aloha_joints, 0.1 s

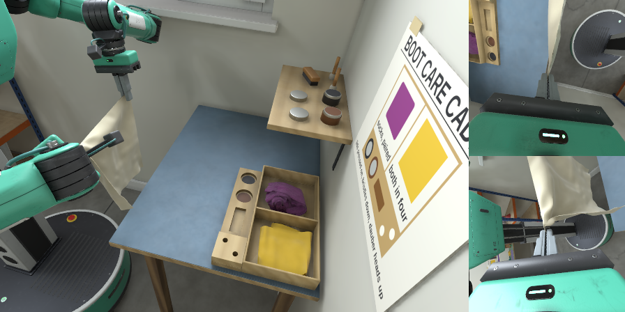R joints 66 44 -77 105 -51 81 -20, 429 -90 301, -63 56 -54, 65 0 -76, 2. L joints 54 48 -55 138 70 -104 -12, 419 177 311, 17 -10 -98, -99 -1 -17, 2. Torso joints 781. Base. Camera 860 -443 731, -13 74 -66, 97 24 7
[0.947, 0.838, -0.963, 2.410, 1.214, -1.809, -0.207, 0.02, 1.150, 0.766, -1.351, 1.825, -0.887, 1.412, -0.346, 0.02, 0.781, 0.000, 0.000, 0.000]

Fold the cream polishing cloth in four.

[0.926, 0.829, -0.990, 2.424, 1.145, -1.794, -0.198, 0.00, 1.113, 0.774, -1.351, 1.792, -0.843, 1.427, -0.362, 0.00, 0.781, 0.000, 0.000, 0.000]
